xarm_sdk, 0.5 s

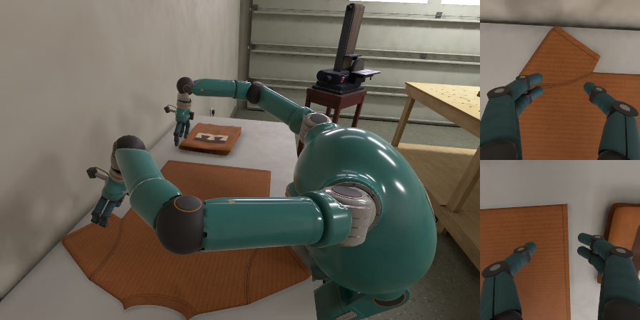R 647 -325 141, 17 0 -99, -1 -100 0, 65, tips 0 -47 146, 12 35 147, -12 35 147. L 689 161 118, 42 1 -91, 0 -100 -1, 64, tips 0 46 146, 12 -35 147, -12 -35 147. Base. Camera 259 672 622, 10 -87 -49, -99 -14 4
right.set_servo_cartesian([647.0, -325.1, 140.7, 180.0, -9.8, -0.3])
right.set_gripper_position(438)
right.move_thumb(0.0, -46.6, 145.9)
right.move_index(11.5, 35.4, 146.8)
right.move_middle(-11.5, 35.4, 146.8)
left.set_servo_cartesian([689.4, 161.4, 117.7, -179.2, -25.1, -0.5])
left.set_gripper_position(431)
left.move_thumb(0.0, 46.3, 145.8)
left.move_index(11.5, -34.7, 146.7)
left.move_middle(-11.5, -34.7, 146.7)
base.move(0.0, 0.0, 0.0)

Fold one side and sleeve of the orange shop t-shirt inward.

right.set_servo_cartesian([664.3, -322.2, 111.8, 180.0, -8.5, -0.3])
right.set_gripper_position(312)
right.move_thumb(0.0, -33.0, 144.9)
right.move_index(11.5, 26.2, 145.9)
right.move_middle(-11.5, 26.2, 145.9)
left.set_servo_cartesian([722.0, 160.5, 95.4, -179.3, -25.0, -0.5])
left.set_gripper_position(320)
left.move_thumb(0.0, 34.3, 144.8)
left.move_index(11.5, -25.4, 145.8)
left.move_middle(-11.5, -25.4, 145.8)
